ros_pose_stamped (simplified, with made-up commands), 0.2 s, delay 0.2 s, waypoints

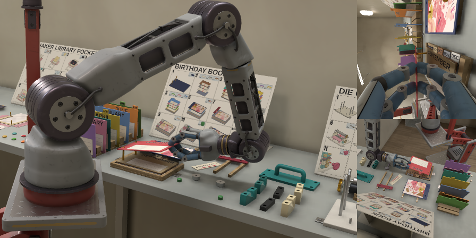R 616 322 84, -78 60 -19, 14 -13 -98, 0, tips 19 -6 146, 18 6 146, -18 6 146, -18 -6 146. Base. Camera 325 -1056 557, 20 94 -27, 98 -19 6
pose: {position: {x: 0.6165, y: 0.3221, z: 0.0837}, orientation: {x: -0.696, y: -0.334, z: 0.285, w: 0.568}}
gripper: {position: 0.0000}
thumb: {thumb_x: 0.0185, thumb_y: -0.0056, thumb_z: 0.1455}
index: {index_x: 0.0184, index_y: 0.0059, index_z: 0.1462}
middle: {middle_x: -0.0184, middle_y: 0.0058, middle_z: 0.1459}
ring: {ring_x: -0.0184, ring_y: -0.0058, ring_z: 0.1456}
base: {forward: 0.0000, left: 0.0000, turn_left: 0.000}

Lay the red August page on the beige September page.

pose: {position: {x: 0.6149, y: 0.3225, z: 0.0631}, orientation: {x: -0.712, y: -0.339, z: 0.278, w: 0.549}}
thumb: {thumb_x: 0.0185, thumb_y: 0.0237, thumb_z: 0.1253}
index: {index_x: 0.0184, index_y: -0.0362, index_z: 0.1122}
middle: {middle_x: -0.0184, middle_y: -0.0351, middle_z: 0.1130}
ring: {ring_x: -0.0184, ring_y: 0.0333, ring_z: 0.1151}
base: {forward: 0.0002, left: -0.0002, turn_left: 0.001}
